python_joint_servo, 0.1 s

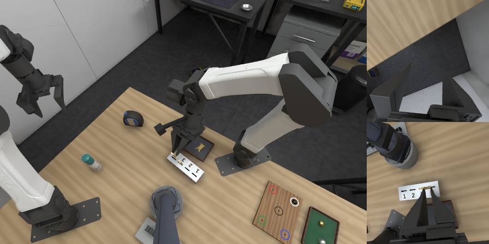R joints 41 -11 136 56 60 99, 135 -72 72, -34 37 -87, 83 55 -10, 13. L joints 1 27 75 81 90 -1, 397 295 108, -4 -1 -100, 3 100 -1, 75. Camera -95 -22 631, 50 -17 -85, -32 -95 0
right.servo_j([0.718, -0.193, 2.378, 0.978, 1.046, 1.724])
right.gripper.move(0.013)
left.servo_j([0.013, 0.467, 1.306, 1.410, 1.565, -0.012])
left.gripper.move(0.075)

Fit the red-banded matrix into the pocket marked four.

right.servo_j([0.718, -0.187, 2.378, 0.975, 1.047, 1.732])
right.gripper.move(0.003)
